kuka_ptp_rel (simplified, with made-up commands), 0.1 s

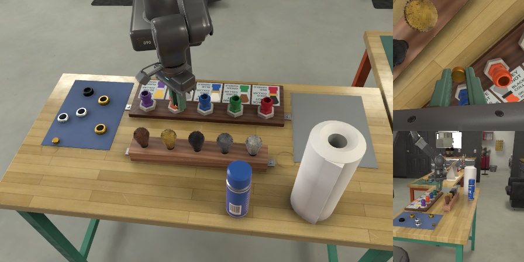R joints -12 44 89 0 47 63, 555 39 899, 0 0 -100, -78 -63 0, 18. Torso joints 482. Camera 1212 88 1566, -64 -1 -77, 6 100 -6

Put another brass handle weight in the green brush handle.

PTP_REL {A1 -2.83, A2 0.05, A3 0.66, A4 0.00, A5 -0.64, A6 -0.98}
GRIP(13.3)
